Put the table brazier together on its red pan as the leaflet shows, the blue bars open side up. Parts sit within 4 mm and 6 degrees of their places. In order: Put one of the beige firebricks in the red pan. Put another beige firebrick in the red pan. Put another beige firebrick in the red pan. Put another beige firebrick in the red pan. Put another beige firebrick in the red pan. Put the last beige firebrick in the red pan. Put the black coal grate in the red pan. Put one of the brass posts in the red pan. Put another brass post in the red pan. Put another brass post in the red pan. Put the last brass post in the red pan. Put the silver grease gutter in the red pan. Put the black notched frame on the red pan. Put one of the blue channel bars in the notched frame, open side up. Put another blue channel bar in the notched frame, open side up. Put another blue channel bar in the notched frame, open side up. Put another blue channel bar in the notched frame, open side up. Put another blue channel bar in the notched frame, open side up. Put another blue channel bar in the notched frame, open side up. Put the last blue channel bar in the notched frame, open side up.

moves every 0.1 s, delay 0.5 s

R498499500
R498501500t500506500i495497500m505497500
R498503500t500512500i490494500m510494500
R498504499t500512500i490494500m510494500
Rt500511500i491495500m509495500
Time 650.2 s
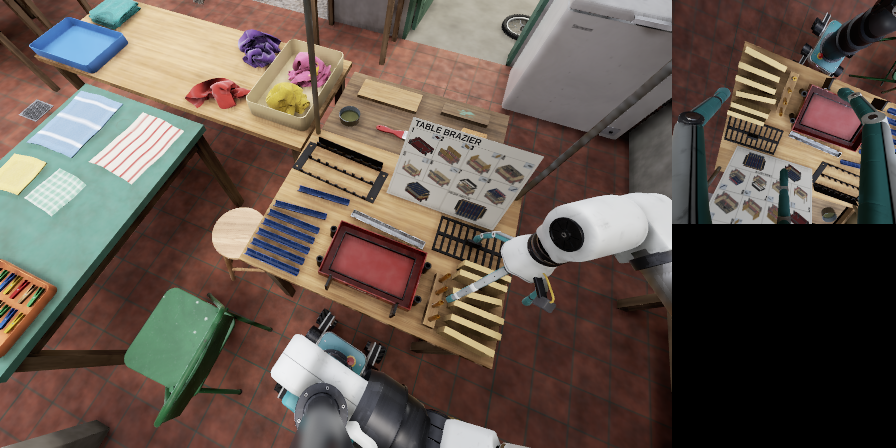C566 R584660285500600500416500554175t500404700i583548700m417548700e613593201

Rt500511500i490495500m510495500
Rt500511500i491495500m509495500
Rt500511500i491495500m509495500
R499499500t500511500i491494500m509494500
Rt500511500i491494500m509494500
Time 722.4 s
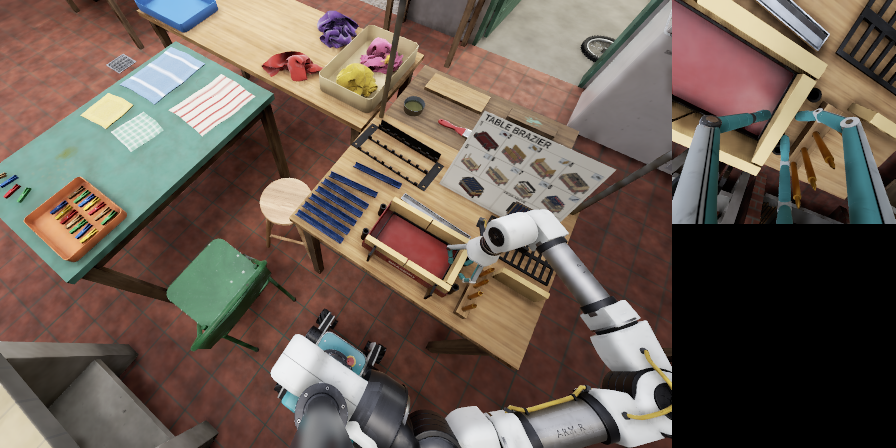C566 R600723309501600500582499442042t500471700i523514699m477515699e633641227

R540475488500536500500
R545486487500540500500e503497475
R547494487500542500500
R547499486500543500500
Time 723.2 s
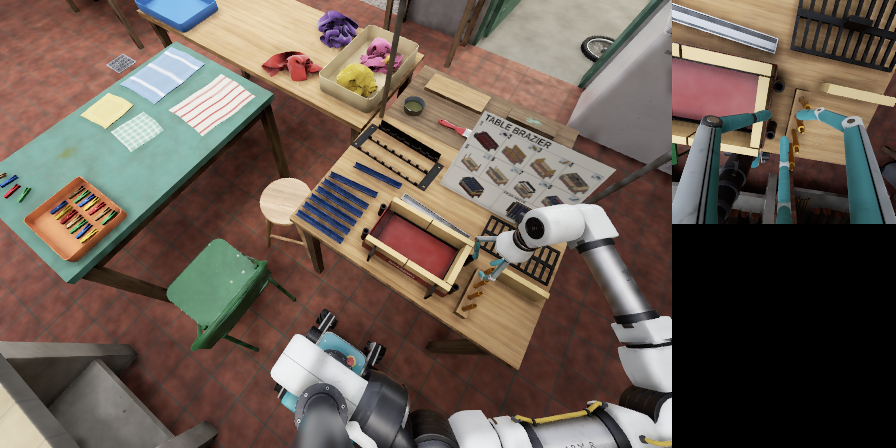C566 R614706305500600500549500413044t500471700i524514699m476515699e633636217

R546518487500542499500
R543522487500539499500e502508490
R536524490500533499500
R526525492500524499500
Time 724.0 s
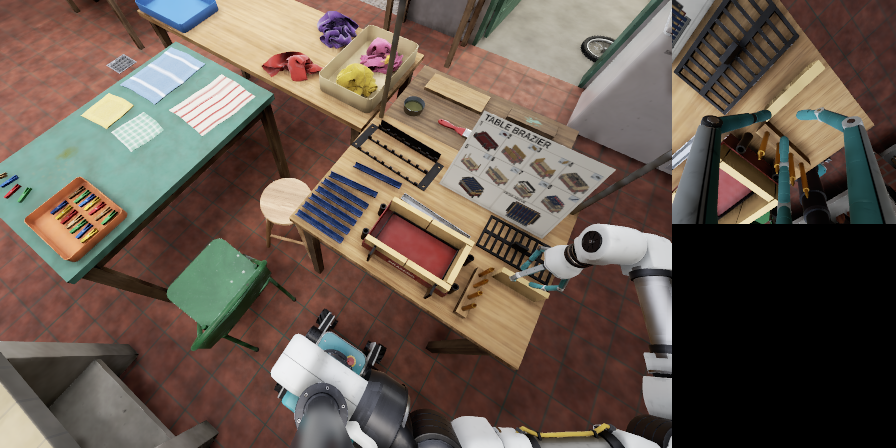C566 R645714297499600500458500409044t500471700i525514699m476515699e635641208

hold
R498506500
R498514501
R498522501
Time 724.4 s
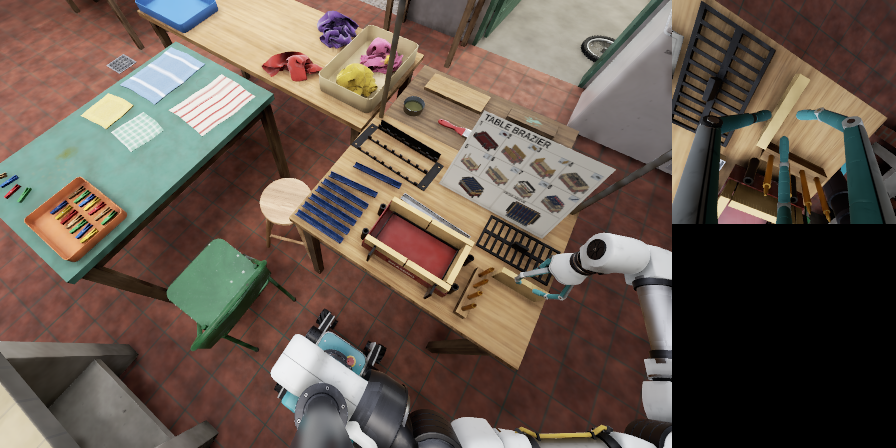C566 R650721295500600500443500418044t500471700i525514699m476515699e635643207

R498525500
R499518500
R498510499
R498503500501500500500
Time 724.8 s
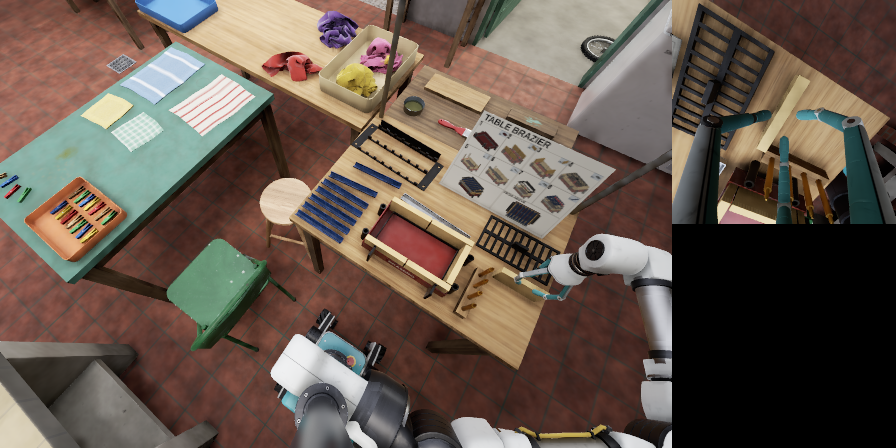C566 R650723295500600500442500418044t500471700i525514699m476515699e635644207

hold
R499498500
hold
Rt500506500i496497500m505497500
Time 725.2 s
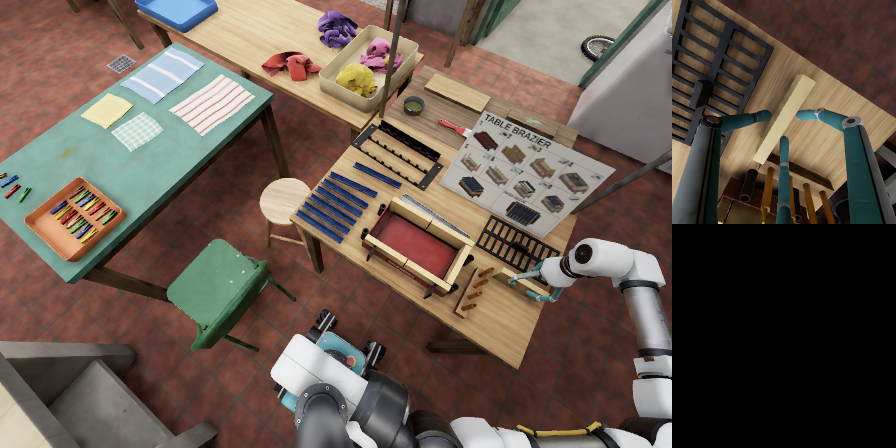C566 R650730295500600500442500418044t500471700i525514699m476515699e635646208

Rt500512500i491494500m509494500
Rt500513500i490494500m510494500
Rt500506500i491495500m504497500
Rt500500499i496497500m499500500
R498499499t500505498i499498499m502498499
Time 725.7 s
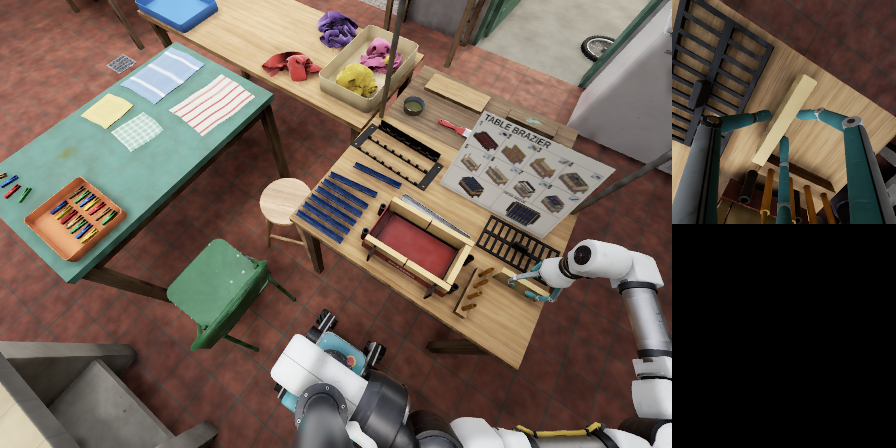C566 R650730296500600500442500418041t500473700i524514699m477514699e635646208

Rt500514496i490493496m513492496
Rt500522493i479487491m523486491
Rt500526491i473482487m527483488
Rt500526490i479482489m519483490
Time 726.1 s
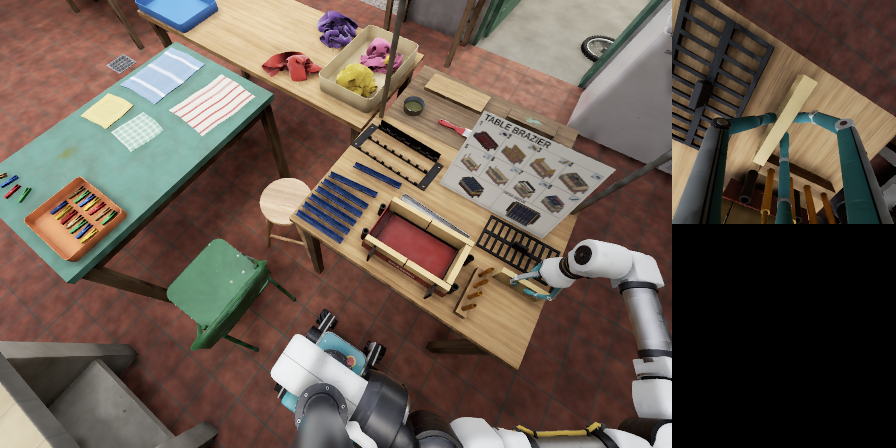C566 R650730296500600501442500418025t500480701i515510700m483510700e635646208

R498492499t500525491i487482492m512482493
R499481500i488481492m511482493
R499463500m511481492
R498445500i489480492m510480492
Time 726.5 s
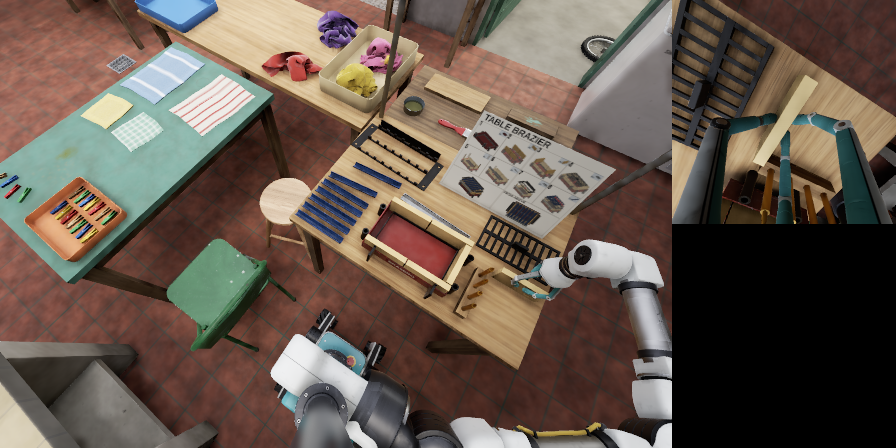C566 R650730296500600501442500418015t500482700i507509698m493509698e635646207

R493432502500499500500
R487427506500496500500t500526490i490480492m509480492
R475431512500490500500e495473513
R461441518500485500500i491480493m508480493e494473518
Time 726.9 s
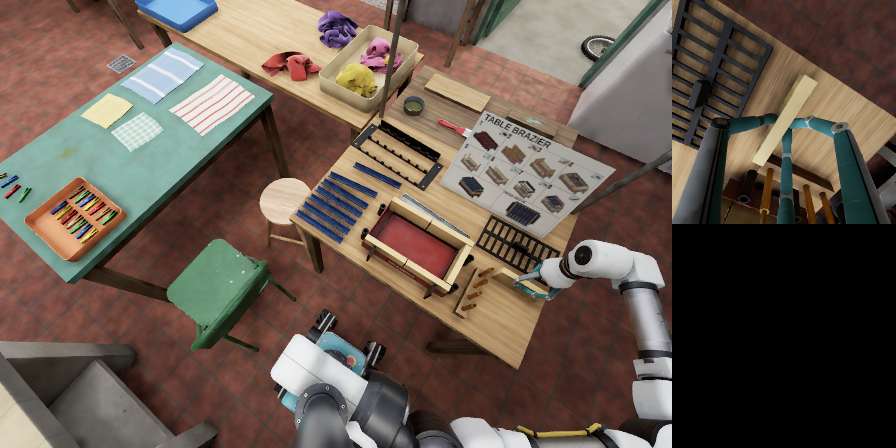C566 R650727295500600500442500418013t500482700i506509697m495509697e635645207

R449452523500480500500
R441463528500477499500i492480494m506480494
R436472530500474499500
R433479532500473500500t500528490i494479494m505480495
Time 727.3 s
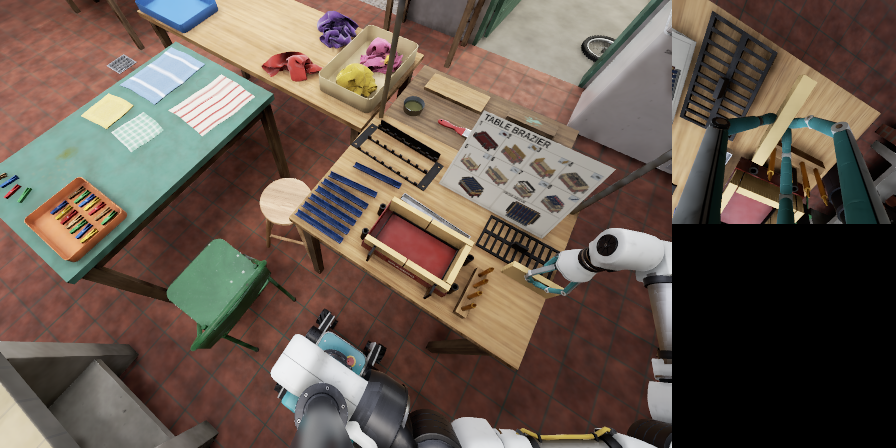C566 R647705297500600501446501416012t500481700i506508697m494508697e634638209

R431485532500472500500
R431489533500472500500e489490540
R430493532501472500500t500529489i495479494m504480494e487490541
R431495533501473500500
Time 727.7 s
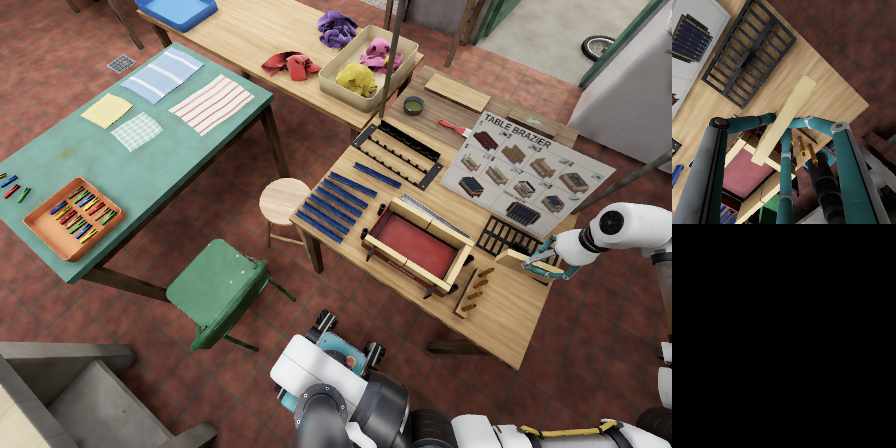C566 R633692304500600501464501407012t500480700i506507697m494507697e631630216

R431499532501473501500
R431501533501472501500
R431503533501472501500
R431505532501472500500
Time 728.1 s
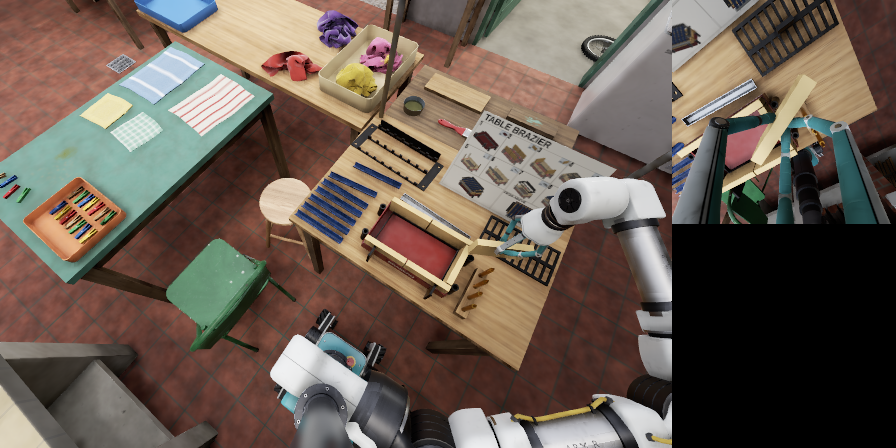C566 R609688316500600501498501400012t500480700i506507697m494507697e628627230

R431507533501473500500e472501549
R431510532501473500500e470503548
R432511532501473501500e467503547
R433513532501473501500
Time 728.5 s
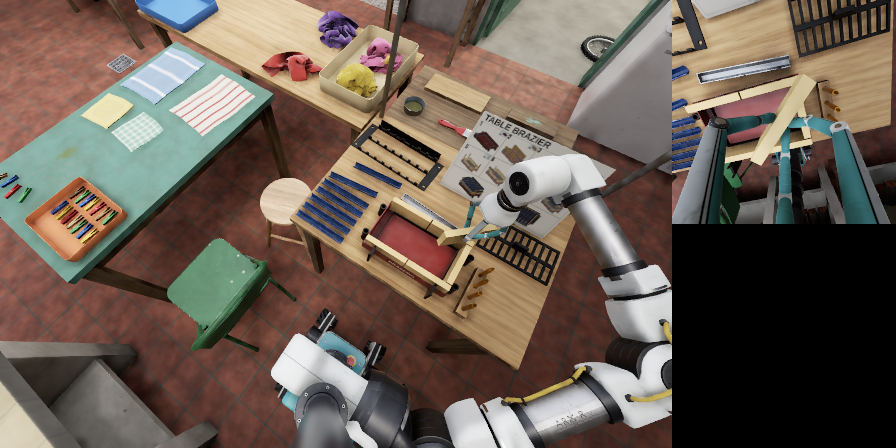C566 R590689326500600501525501403012t500480700i506507697m494507697e623626245

R437515530501474501500
R442518527501477500500
R452520522501481500500
R464521517501486500500
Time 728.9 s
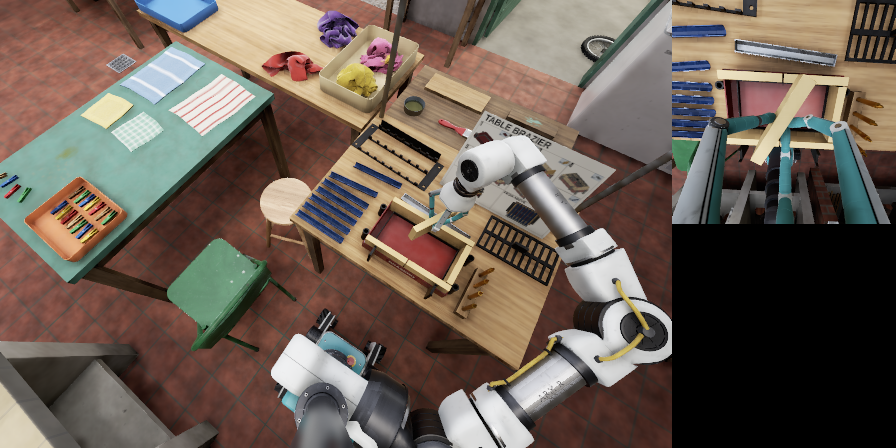C566 R569692336499600501553501415012t500480700i506507697m494507697e613626261

R476517510500490500500
R487510505
Rt500530488i495480494m503480495
hold
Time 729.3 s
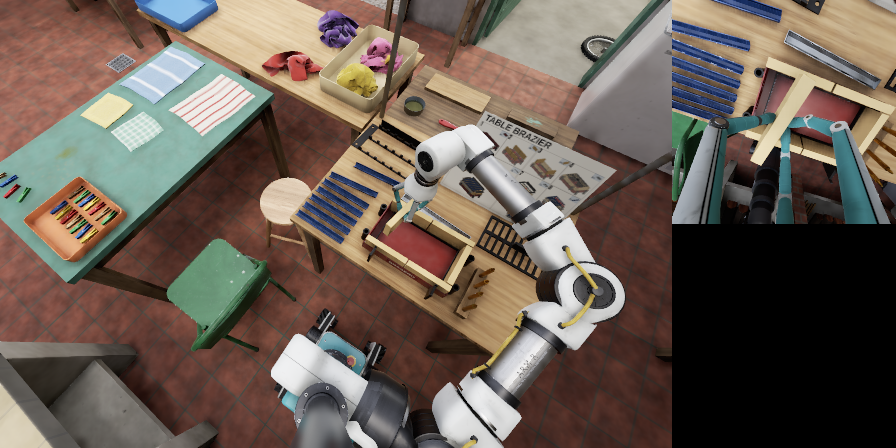C566 R549698346499600501575502434012t500480700i506507697m494507697e602629275

R498498499501500501500
hold
hold
R499499499500499500500
